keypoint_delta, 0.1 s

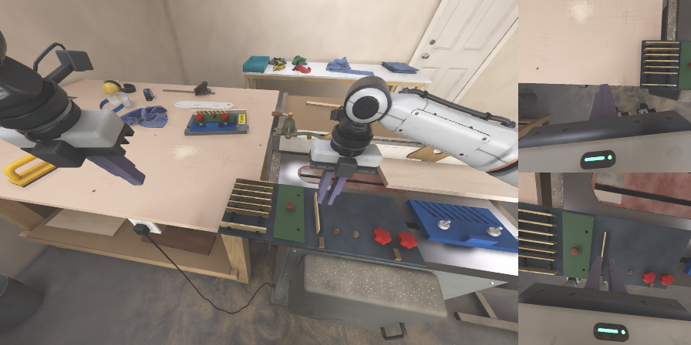R 176 369 285, 0 100 0, 99 -1 -16, 15. L -260 263 255, 0 95 31, 100 0 0, 0. Base. Head 0 44. Camera 1377, 0 69 72, 100 0 0

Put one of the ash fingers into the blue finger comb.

R494514501499499500499500499 L500500500505500500496500499 B500500500 E500500
